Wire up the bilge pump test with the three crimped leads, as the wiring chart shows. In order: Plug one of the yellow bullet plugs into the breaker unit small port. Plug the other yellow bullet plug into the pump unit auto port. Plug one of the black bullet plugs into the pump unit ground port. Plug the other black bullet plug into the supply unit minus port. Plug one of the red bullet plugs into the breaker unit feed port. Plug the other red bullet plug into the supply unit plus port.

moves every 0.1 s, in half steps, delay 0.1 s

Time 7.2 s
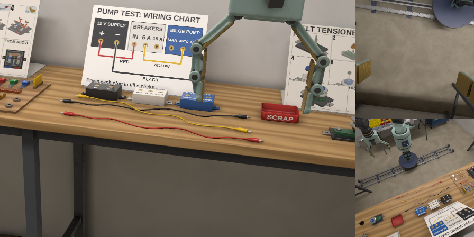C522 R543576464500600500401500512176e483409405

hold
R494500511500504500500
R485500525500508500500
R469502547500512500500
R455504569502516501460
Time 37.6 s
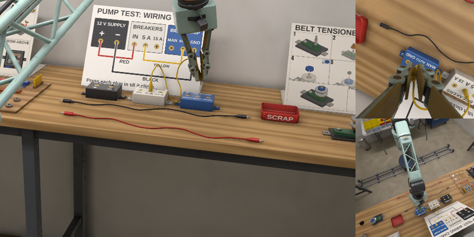C522 R527615638514594531402518492010e482497505

R500538519528522522500
R502534513528522522500
R504524506524518517500
R504516501517512512500
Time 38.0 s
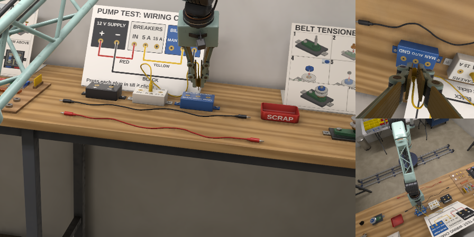C522 R527622641508588546401504509010e487494502

R503508499508506507500
R501504498
hold
hold
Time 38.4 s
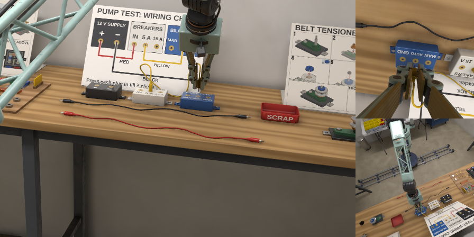C522 R527623641506587549401500512010e488493502

R498510499
R498518499
R498520499
R500512500
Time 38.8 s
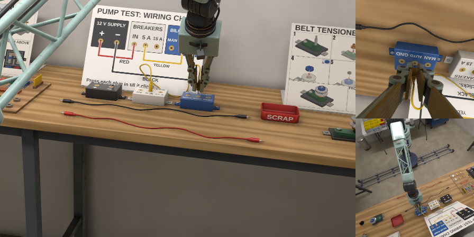C522 R527626641506587549401500512010e488494502

R500508500
R500510500
R500508500
hold
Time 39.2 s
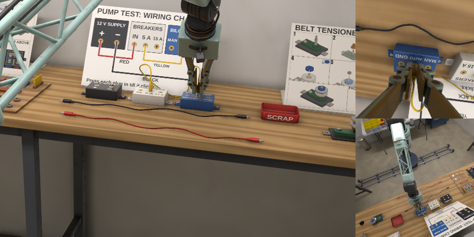C522 R527627641506587550401500512010e488495502

R501504498500500500500
hold
hold
R499506497
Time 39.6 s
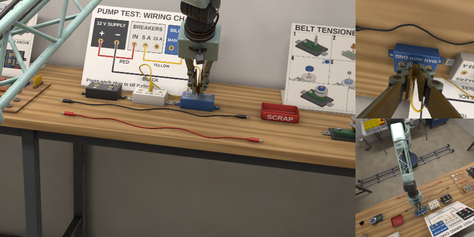C522 R527628641507586550401500512010e488495502

R499514497
R499518497
R499520497
R499520496
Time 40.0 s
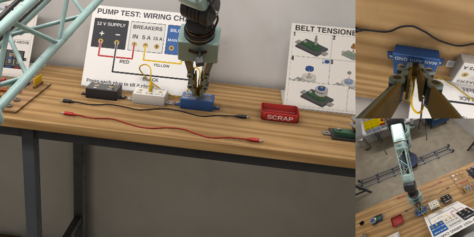C522 R527629641507586551401501512010e488496503

R499526496
R499528496
R498526495
R498528495
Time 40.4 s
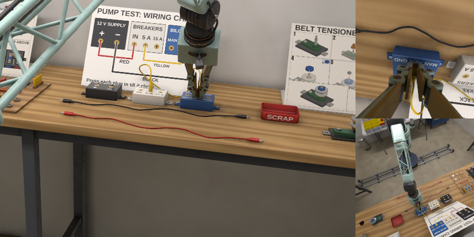C522 R527630641507585552401500512010e488496503

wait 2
R499516497
R499506497
R499500497
R499496497
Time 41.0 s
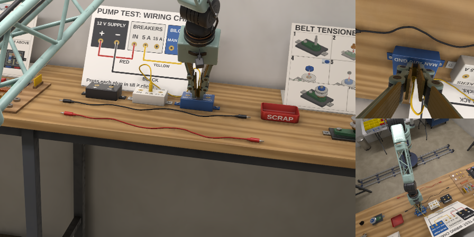C522 R527630641507586550401501513010e488497503

hold
R499496497
hold
hold
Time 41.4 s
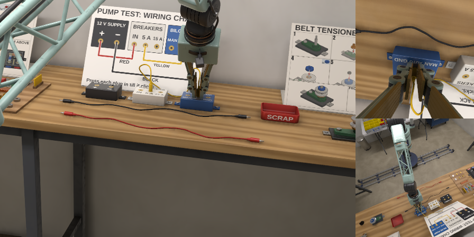C522 R527630641507586550401501513010e488497503

R500500500
hold
hold
hold
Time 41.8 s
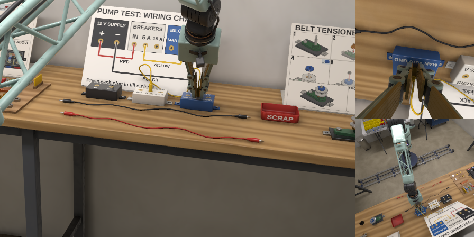C522 R527630641506587550401500512010e488497503

R500500500500500500512
hold
hold
hold
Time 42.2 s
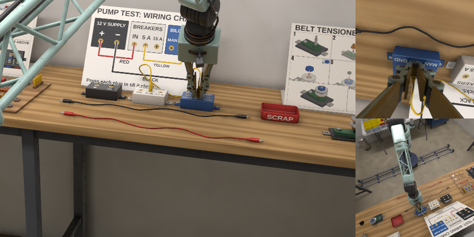C522 R527630641507587550401500512023e488497503

hold
R500500500
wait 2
R498490493
R498476487
R499460478495494496500
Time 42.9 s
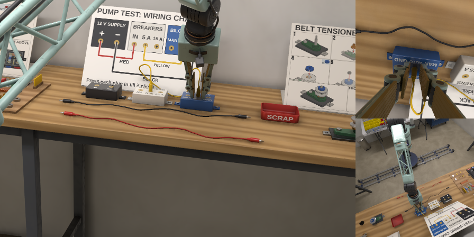C522 R527629640507587550401500512023e488494502

R500456475488490492500
R503458473480484485500
R506458477477478482500
R510464478474476478500
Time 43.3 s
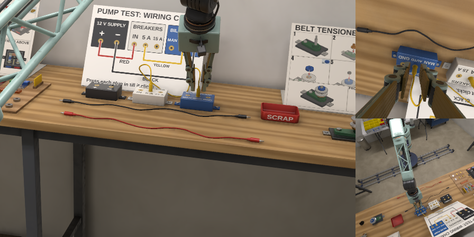C522 R527620635509590543400509503023e486489500

R512470479474478478500
R513474481474478476500
R514478484474478476513
R516484484472476478500
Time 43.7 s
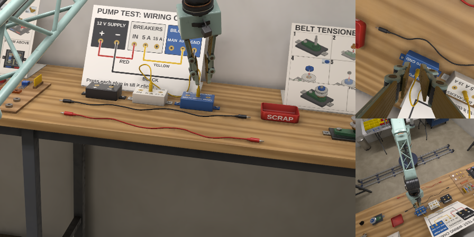C522 R530614631516594530404522484023e483490502

R519488487472476478500
R521490488474478476500
R520494490474478476500
R520498492474478476500
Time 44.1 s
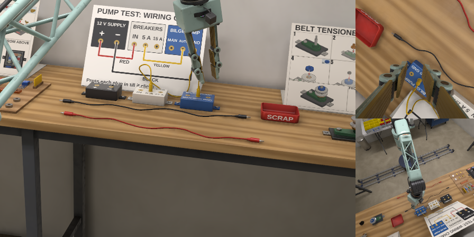C522 R533611628526595516412531463036e480498506

R523504493474478476500
R525508494475478475500
R525508496475476475500
R522512497475476475500
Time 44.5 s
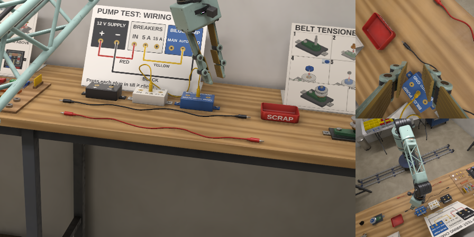C522 R538611627539592505425535444036e477509511

R524516498475476475500
R525520500477476475500
R523524500477478475500
R523526500475478475500
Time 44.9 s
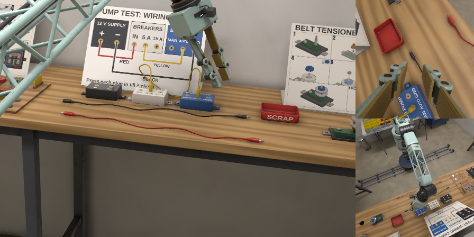C522 R543614626552586498442533426036e474520515

R523528501475476475500
R522532499474476476500
R522532499477476475500
R520538503477476475500
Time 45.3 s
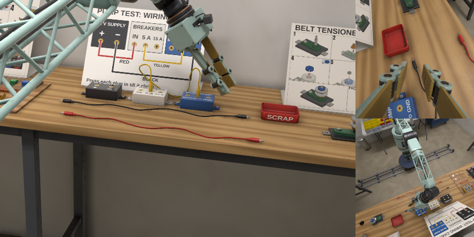C522 R548620626564576493460526412036e470532518

R518540502475476475500
R516542503475476475500
R514540503477476475500
R512534502476476477500
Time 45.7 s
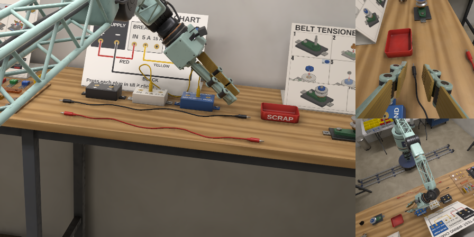C522 R552628626577564493479515403036e467541521

R508530501478476478500
R504524499481480481500
R502512501487486487500
R499506502494492494500
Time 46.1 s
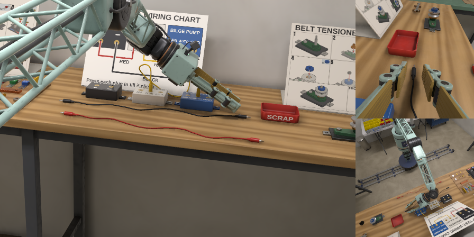C522 R553633626586551497495502400036e464544521

R500502500
hold
hold
R515512501500504500500
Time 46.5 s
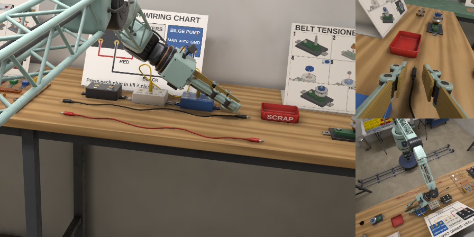C522 R553634626587550498498500400036e464544521

R525524500500506500500
R530532500
R522524499
R513514500
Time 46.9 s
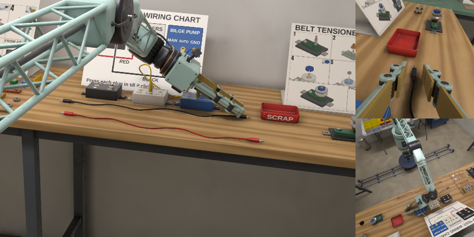C522 R558638626586550495494500400036e467554521

R508512501
R504502499
R502502501500500500500
hold
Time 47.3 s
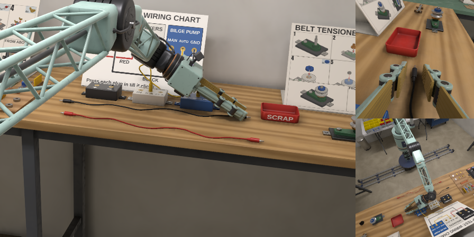C522 R559640626587550496495500400036e467555521

hold
R500502500500500500490
R500502500500500500490
R500502500500500500490
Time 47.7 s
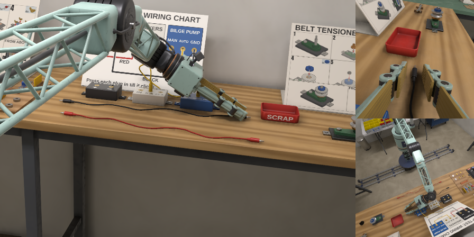C522 R559640626587550495495500400035e467556521

R501502498500500500470
hold
hold
hold
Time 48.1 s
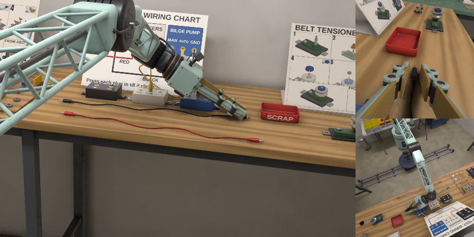C522 R559640626587550495495500400026e467555521

hold
R502500501
hold
hold
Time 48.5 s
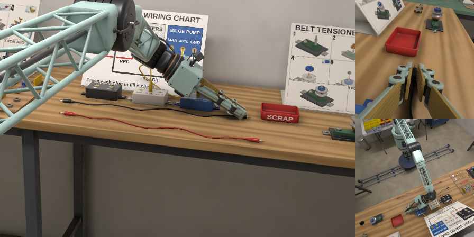C522 R559640626587550495495500400010e467556521

hold
R500488500
R500474500501502503500
R497454501509510510500
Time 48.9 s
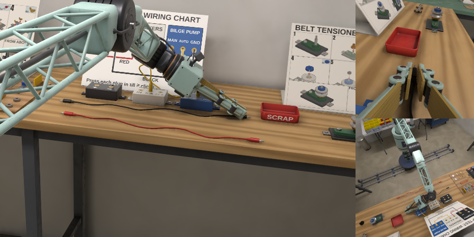C522 R559639626587550495495500400010e467554521

R495442502518518517500
R493438502523522520500
R490438503526524524500
R489444502526524524500
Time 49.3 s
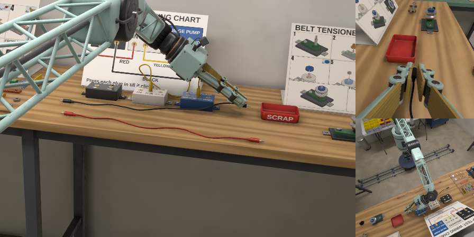C522 R558627627580560492482512402010e470546520

R484448503524524523500
R482454504525526521500
R479458506525526521500
R480464504525524521500
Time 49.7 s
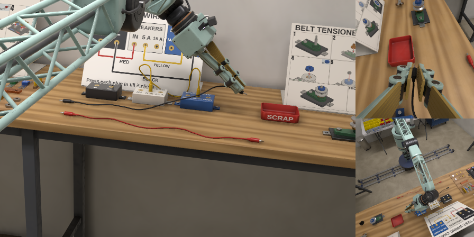C522 R555616628568573492462525411010e473545520

R478468503525524521500
R475470504526524524500
R475478506526524524500
R473480506526524524500
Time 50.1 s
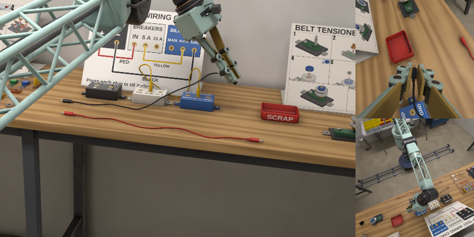C522 R550610629556583495444533424010e476535518

R474484508526524524500
R474490508525524525500
R474492508527522526500
R473498510527522526500
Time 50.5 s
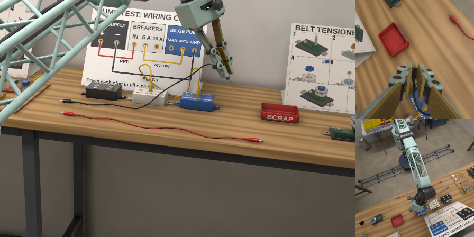C522 R544607630543590502427536442010e479521514

R475502511527524526500
R477508511528524524500
R479512512528522524500
R481516513528522524500
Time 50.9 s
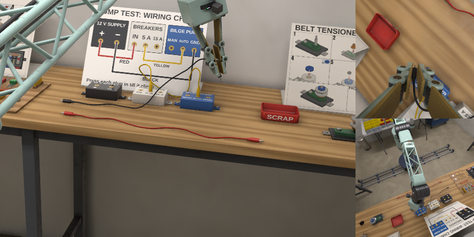C522 R539608633530595513413532463010e482507509

R483522513528522524500
R485528514528522524500
R489530515528522524500
R494534519528524524500
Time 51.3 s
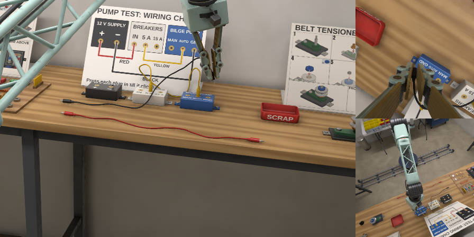C522 R536613636518595527404523484010e486499505

R496538518528522524500
R497536516528522524500
R501534511526522522500
R502522505521518518500
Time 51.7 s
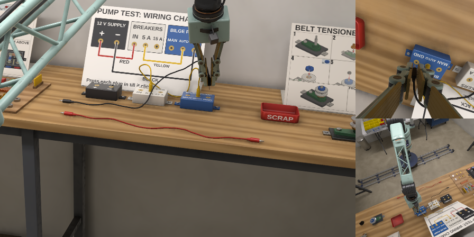C522 R535620639509590542400509504010e491496502

R503516503516514514500
hold
hold
R501502498500500500500
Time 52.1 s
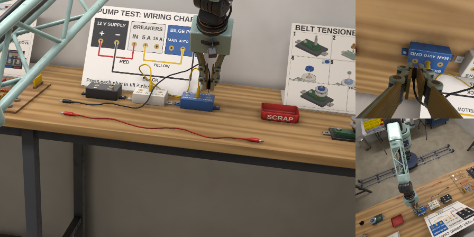C522 R535623640506587550401500512010e493495501

hold
hold
R499508502
R499516502
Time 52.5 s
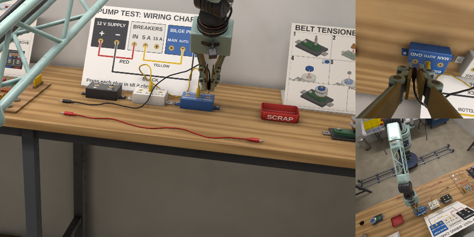C522 R535623640506587550401500513010e493495501

R499518502
R500512500
R500508500
R502512501
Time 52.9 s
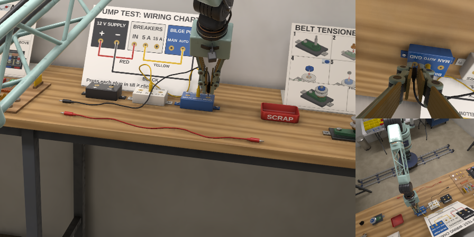C522 R535626640506587550401500512010e493496501

hold
hold
hold
R500508500
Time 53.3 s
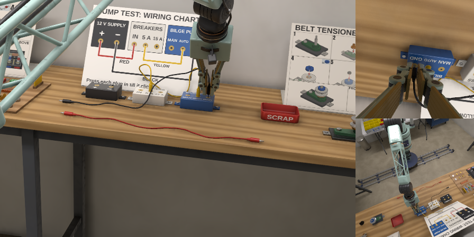C522 R535627640506587550401500512010e493497502

R501514498
R501518498
R499522497
R499526497
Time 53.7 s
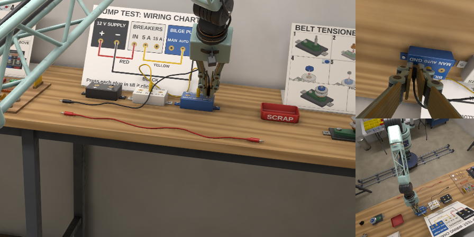C522 R535629640506586550401500512010e493498502

R499526497
R499532496
R499534496
hold
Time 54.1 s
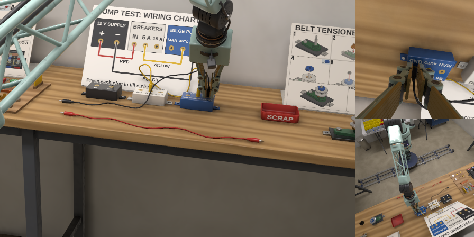C522 R535630640507585552401500513010e493498502

R499526496
hold
hold
R499514497
R498504499
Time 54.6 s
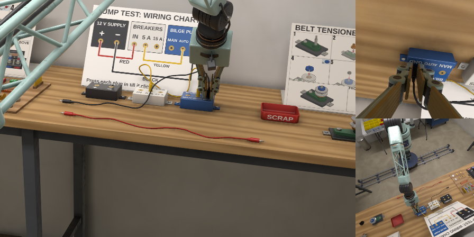C522 R535630640507585551401500513010e493498502

R498498499
R500496500
R501494498
hold
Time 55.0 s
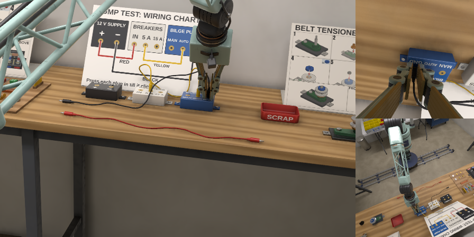C522 R536630640506587550401500512010e494499502

hold
R498500499500500500500
hold
hold
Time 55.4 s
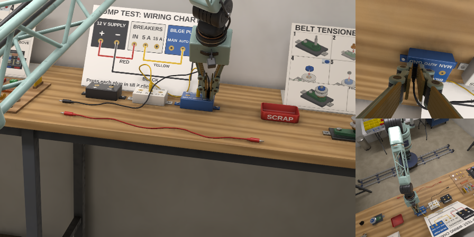C522 R536630640506586550401499512010e494499502

hold
hold
R500500500
R500500500502498505500
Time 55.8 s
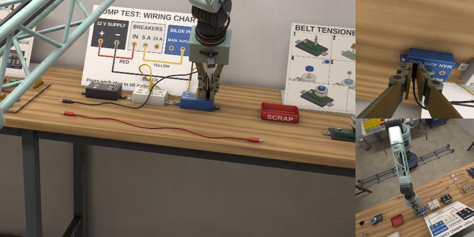C522 R535630640507587549401501513010e493499502

hold
hold
hold
hold
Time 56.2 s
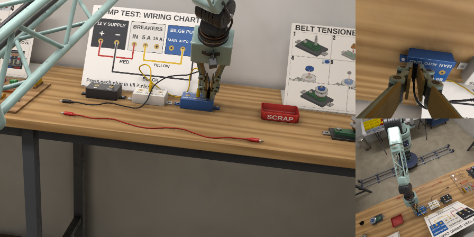C522 R535630640507587549401500513010e493499502

hold
hold
R500500500499500497512
hold
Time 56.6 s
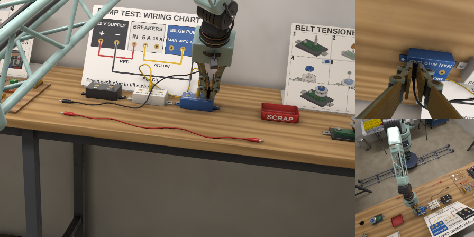C522 R536630640504587550401498512010e494499502

hold
hold
hold
hold
R498488493
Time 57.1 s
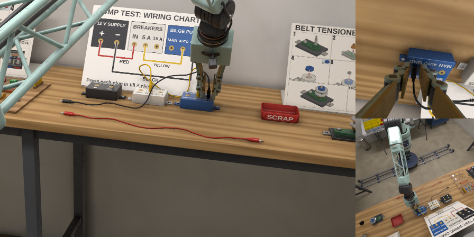C522 R535630640505586550401499512023e494499502

R494474487498502499500
R486458478495506502500
R475454475488512511500
R465454473483518519500
